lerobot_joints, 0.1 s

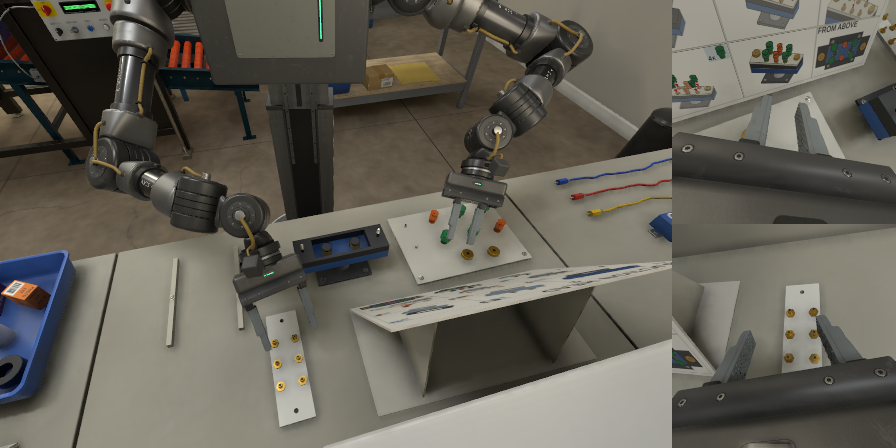R joints 50 12 -62 88 -31 -57 -103, 656 19 899, 70 32 -64, 42 -91 -1, 72. L joints 5 72 -29 130 -25 -35 -100, 473 356 916, 72 -26 -64, -34 -94 0, 28. Torso joints 763. Camera 867 91 1429, -64 2 -76, 2 100 0
{"right_j1.pos": 49.8, "right_j2.pos": 12.2, "right_j3.pos": -61.6, "right_j4.pos": 88.0, "right_j5.pos": -31.3, "right_j6.pos": -57.0, "right_j7.pos": -103.4, "right_grip.pos": 66, "left_j1.pos": 5.3, "left_j2.pos": 72.4, "left_j3.pos": -28.7, "left_j4.pos": 129.5, "left_j5.pos": -24.6, "left_j6.pos": -34.6, "left_j7.pos": -99.7, "left_grip.pos": 26, "t1.pos": 762.5}

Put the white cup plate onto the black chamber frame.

{"right_j1.pos": 50.7, "right_j2.pos": 10.3, "right_j3.pos": -66.1, "right_j4.pos": 82.8, "right_j5.pos": -21.7, "right_j6.pos": -61.2, "right_j7.pos": -103.1, "right_grip.pos": 66, "left_j1.pos": 5.3, "left_j2.pos": 72.4, "left_j3.pos": -28.7, "left_j4.pos": 129.5, "left_j5.pos": -24.6, "left_j6.pos": -34.5, "left_j7.pos": -99.7, "left_grip.pos": 26, "t1.pos": 762.5}
